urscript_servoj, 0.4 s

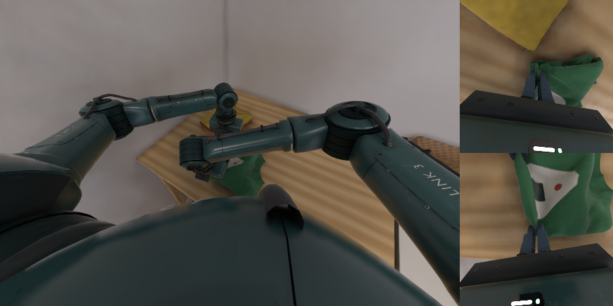R joints 82 -13 -106 91 63 -84 115, 350 139 813, 34 -3 -94, -8 -100 0, 7. L joints 68 31 -79 88 71 -88 52, 491 129 811, 0 -1 -100, -7 -100 1, 7. Torso joints 357. Base. Head 14 53. Camera 102 18 1277, 59 15 -79, 25 -97 0
servoj([1.4306, -0.2331, -1.8565, 1.5903, 1.0983, -1.4605, 1.9985]) # right
rq_move(240) # right
servoj([1.1887, 0.5344, -1.3836, 1.5429, 1.2467, -1.5383, 0.9103]) # left
rq_move(238) # left
set_torso([0.357])
set_base([0.000, 0.000, 0.0000])
set_head([0.2482, 0.9187])

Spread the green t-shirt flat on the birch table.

rq_move(196) # right
rq_move(194) # left
set_base([0.000, 0.000, 0.0003])
